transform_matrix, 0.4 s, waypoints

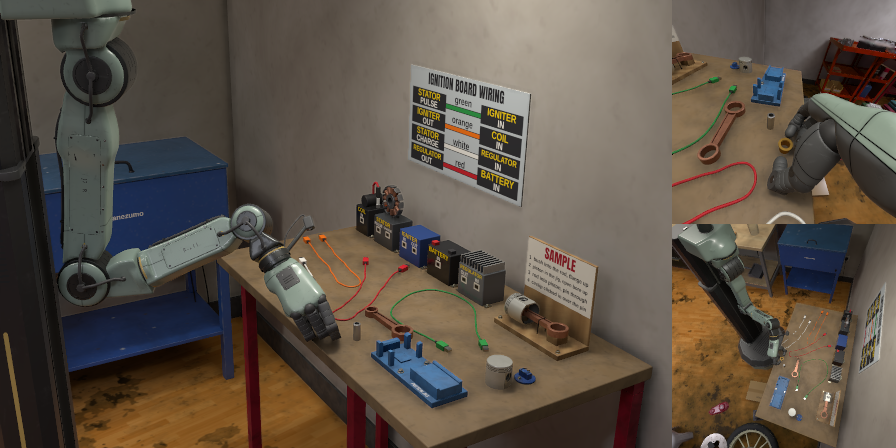R 474 -152 3, 46 2 -89, 10 -99 3, 24, tips 22 25 129, 23 83 131, 8 52 90, -13 48 79. Base. Camera 217 -1505 734, 18 92 -35, 98 -19 0
matrix: 0.883 0.104 0.457 0.474 0.106 -0.994 0.021 -0.152 0.456 0.030 -0.889 0.003; gripper: 0.024; thumb: 0.022 0.025 0.129; index: 0.023 0.083 0.131; middle: 0.008 0.052 0.090; ring: -0.013 0.048 0.079
base: 0.000 0.000 0.000

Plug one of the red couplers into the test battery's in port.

matrix: 0.883 0.104 0.458 0.472 0.107 -0.994 0.020 -0.147 0.458 0.031 -0.889 0.030; gripper: 0.020; thumb: 0.022 0.029 0.129; index: 0.023 0.083 0.130; ring: -0.013 0.048 0.080
